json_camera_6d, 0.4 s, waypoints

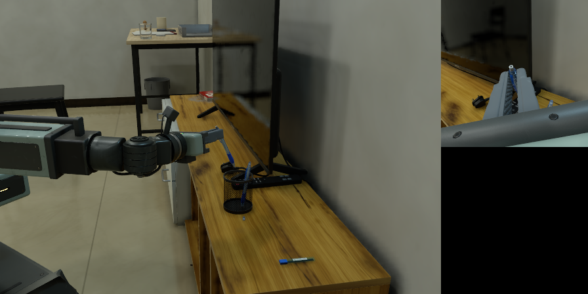R -12 -32 1071, 60 -20 77, 79 4 -61, 10. Camera 551, 0 -94 -33
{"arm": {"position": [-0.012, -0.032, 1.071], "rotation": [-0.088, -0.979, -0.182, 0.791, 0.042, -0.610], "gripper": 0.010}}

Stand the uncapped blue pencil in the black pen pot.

{"arm": {"position": [0.000, 0.006, 1.104], "rotation": [0.039, -0.998, -0.044, 0.811, 0.057, -0.582], "gripper": 0.006}}
